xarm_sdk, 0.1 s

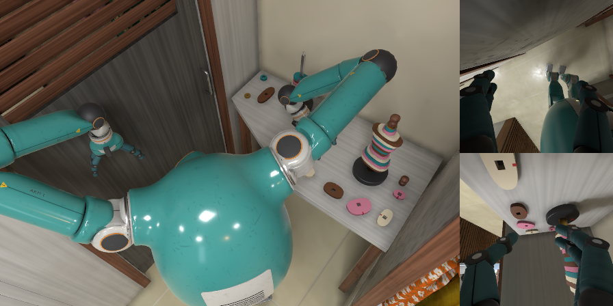R 168 -433 131, -59 -36 -72, 46 -88 6, 60, tips 0 -39 146, 12 38 146, -12 38 146. L 267 246 277, 6 8 -100, 6 -100 -8, 126, tips 0 75 145, 12 -74 147, -12 -74 147. Base. Camera -395 -12 1113, 56 -8 -82, -30 -95 -10
right.set_servo_cartesian([167.7, -432.6, 130.9, 175.3, 43.4, 24.5])
right.set_gripper_position(406)
right.move_thumb(0.0, -39.2, 145.5)
right.move_index(11.5, 38.1, 146.2)
right.move_middle(-11.5, 38.3, 146.3)
left.set_servo_cartesian([266.9, 245.5, 276.7, -175.6, -3.5, 3.3])
left.set_gripper_position(850)
left.move_thumb(0.0, 75.1, 145.4)
left.move_index(11.5, -74.1, 146.5)
left.move_middle(-11.5, -74.1, 146.5)
base.move(0.0, 0.0, 0.0)

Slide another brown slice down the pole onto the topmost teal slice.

right.set_servo_cartesian([117.7, -430.1, 108.9, 175.0, 43.3, 21.1])
right.set_gripper_position(408)
right.move_thumb(0.0, -39.5, 145.5)
right.move_index(11.5, 38.5, 146.3)
right.move_middle(-11.5, 39.1, 146.3)
left.set_servo_cartesian([266.5, 245.4, 276.8, -175.5, -3.6, 3.3])
base.move(0.0, -0.1, 0.0)
